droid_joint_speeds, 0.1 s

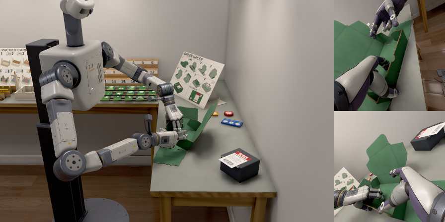R joints 25 39 -59 109 21 -13 105, 481 28 892, -1 97 -24, 100 0 -7, 96, tips 15 -12 123, 24 106 124, 6 106 125, -10 40 66, -22 39 59. L joints 26 54 -48 117 55 -55 -1, 449 171 817, 0 1 -100, -64 77 1, 70, tips 15 -4 124, 25 -91 125, 7 -87 125, -9 -40 66, -21 -39 60. Torso joints 700. Base. Camera 736 -1294 1594, -19 89 -40, 98 21 0

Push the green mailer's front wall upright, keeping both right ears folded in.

[0.01, -0.05, 0.10, -0.09, -0.03, 0.04, -0.03, 0.00, 0.000, 0.000, 0.000, 0.000, 0.000, 0.000, 0.000, 0.000, 0.000, 0.000, 0.000, 0.000, 0.000, 0.000, 0.000, 0.00, 0.00, 0.00, 0.00, 0.00, 0.00, 0.00, 0.23, 0.000, 0.000, 0.000, -0.005, 0.011, -0.003, 0.000, 0.000, 0.000, 0.000, 0.000, 0.000, 0.000, 0.000, 0.000, 0.000, 0.000, 0.000, 0.00]
